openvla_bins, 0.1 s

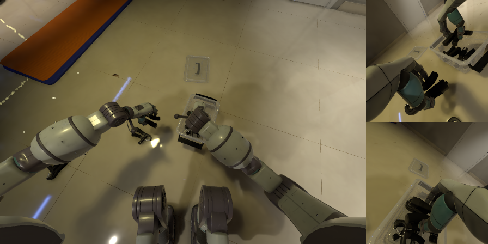R 83 -36 762, 0 36 93, 35 -88 33, 52, tips 21 17 153, 29 89 154, 5 89 155. L -204 -23 748, 0 37 93, -60 74 -30, 53, tips 22 -19 153, 30 -95 154, 6 -90 155. Base. Head 0 69. Camera 917, 0 -36 -93

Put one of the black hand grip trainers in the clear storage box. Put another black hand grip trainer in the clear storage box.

128 133 139 128 128 128 80 128 128 128 128 128 128 128 128 128 128 128 128 128 128 128 82 128 128 128 128 128 128 128 128 128 128 128 128 128 128
